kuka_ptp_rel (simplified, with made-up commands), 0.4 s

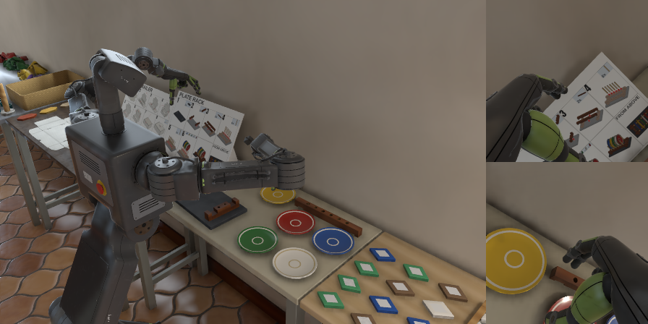R joints 91 42 -104 104 -130 67 -99, 549 -169 115, 0 0 -100, 99 -11 0, 73, tips 15 3 125, 24 91 126, 6 90 125, -10 40 66, -22 39 60. L joints 88 72 -59 116 80 -75 30, 479 290 347, 17 -5 -98, -95 25 -18, 96, tips 15 12 123, 23 -106 124, 6 -106 125, -10 -40 66, -21 -39 60. Torso joints 471. Base. Camera -494 -1107 998, 59 64 -49, 73 -69 -3

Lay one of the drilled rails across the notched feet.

R: PTP_REL {A1 -0.87, A2 3.46, A3 -0.58, A4 -3.05, A5 0.68, A6 -5.46, A7 -6.02}
R: GRIP(59.1)
R: SET_thumb({thumb_x 0.0, thumb_y 7.4, thumb_z 0.0})
R: SET_index({index_x 0.0, index_y -5.9, index_z 0.0})
R: SET_middle({middle_x 0.0, middle_y -4.8, middle_z 0.0})
L: PTP_REL {A1 0.01, A2 -0.19, A3 -0.06, A4 -0.12, A5 -0.10, A6 -0.05, A7 0.03}
